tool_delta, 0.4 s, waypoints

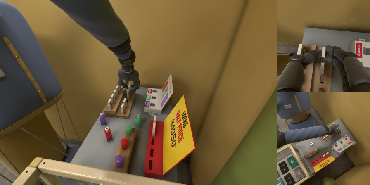R -65 389 667, -4 86 51, 99 10 -9, 4, tips 0 -13 175, 15 13 178, -15 13 177. Camera 1308, -1 54 84, 100 2 0

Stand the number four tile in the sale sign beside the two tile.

R510501442492504518496t500522489i500482491m500482492
